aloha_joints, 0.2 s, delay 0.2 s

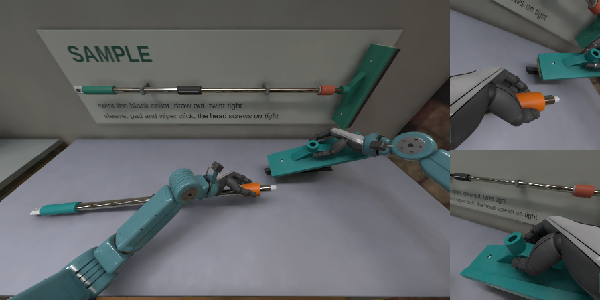R joints 42 66 -29 96 97 -42 14, 570 -315 180, 13 63 -77, 98 4 21, 26, tips 16 26 124, 21 66 125, 5 66 125. L joints 35 15 -44 111 41 -61 87, 451 -85 110, -21 -90 -39, -91 4 41, 30, tips 18 -23 124, 22 -70 126, 4 -67 125. Torso joints 270. Base. Head 0 41. Camera 167 0 533, 75 0 -66, 0 -100 0
[0.612, 0.263, -0.761, 1.933, 0.717, -1.070, 1.513, 0.32, 0.018, -0.023, 0.124, 0.022, -0.070, 0.126, 0.004, -0.067, 0.125, 0.735, 1.149, -0.502, 1.680, 1.684, -0.738, 0.249, 0.27, 0.016, 0.026, 0.124, 0.021, 0.066, 0.125, 0.005, 0.066, 0.125, 0.270, 0.000, 0.000, 0.000, 0.001, 0.720]

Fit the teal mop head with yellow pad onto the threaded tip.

[0.856, 0.214, -0.757, 1.710, 0.969, -1.138, 1.644, 0.16, 0.022, -0.062, 0.108, 0.020, -0.042, 0.116, 0.005, -0.055, 0.120, 0.842, 1.166, -0.584, 1.868, 1.165, -0.744, 0.591, 0.11, 0.021, 0.063, 0.109, 0.020, 0.044, 0.116, 0.005, 0.052, 0.119, 0.270, 0.000, 0.000, 0.000, 0.002, 0.720]
